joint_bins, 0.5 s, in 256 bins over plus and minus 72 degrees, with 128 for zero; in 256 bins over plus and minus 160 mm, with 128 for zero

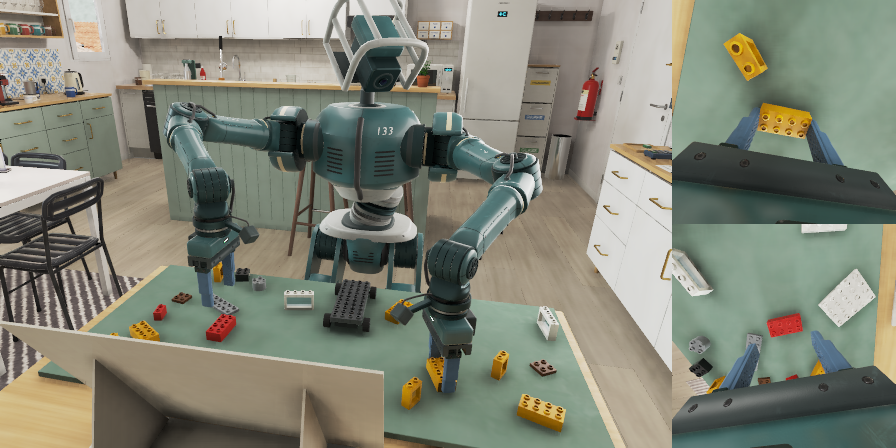R joints 107 31 -117 76 -71 77 -48, 555 -199 108, 0 0 -100, 100 -5 0, 73. L joints 92 26 -110 57 -78 77 -43, 600 229 31, -1 1 -100, -95 -32 1, 62. Torso joints 350. Base. Camera 1256 180 546, -91 -19 -36, -21 98 1

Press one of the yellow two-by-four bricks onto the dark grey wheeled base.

128 128 128 128 128 128 128 169 138 134 127 153 128 130 161 121 128 128 128 128
